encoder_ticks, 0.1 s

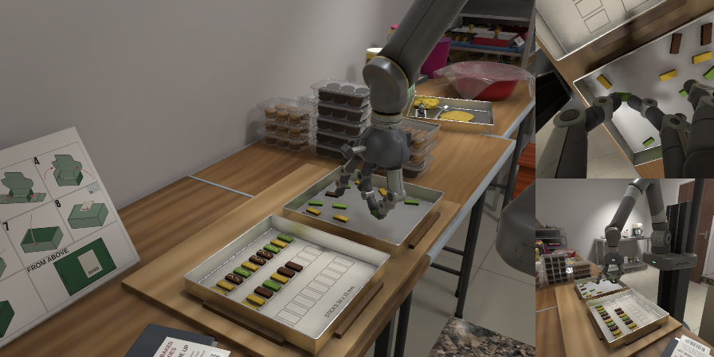R joints -23 17 -17 134 1 35 10, 435 50 95, 1 0 -100, 94 -34 1, 8, tips 0 -17 175, 30 95 176, 0 14 177, -30 95 177. Torso joints 666. Camera -60 897 608, 63 -65 -43, -72 -69 -1
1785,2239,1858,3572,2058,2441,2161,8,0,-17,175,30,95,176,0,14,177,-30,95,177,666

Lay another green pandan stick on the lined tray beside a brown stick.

1718,2255,1891,3528,2021,2454,2184,0,0,-13,174,30,95,176,0,8,175,-30,95,176,666
